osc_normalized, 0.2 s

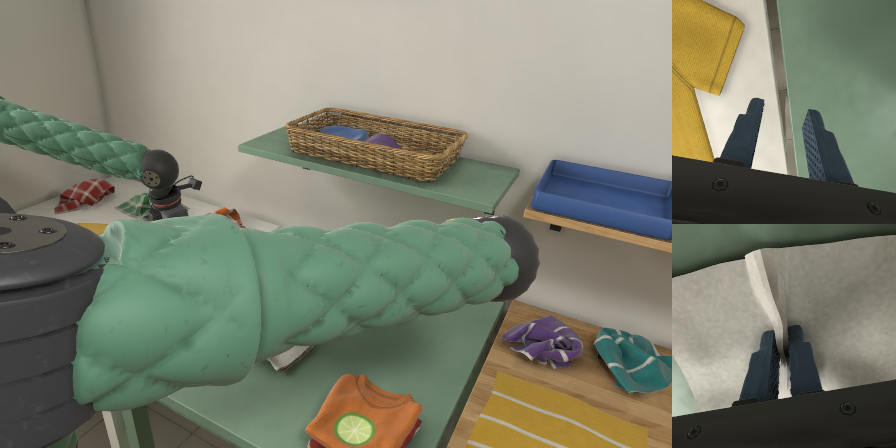R 645 6 819, 8 0 -100, 2 -100 0, 10. L 693 291 942, 14 0 -99, -34 -94 -5, 34. Base. Camera -31 -546 1558, 77 43 -46, 50 -87 3

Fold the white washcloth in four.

[0.001, 0.000, 0.088, 0.000, -0.004, 0.000, 0.90, 0.000, 0.000, 0.000, 0.000, 0.000, 0.000, 0.38, 0.000, 0.000, 0.000]
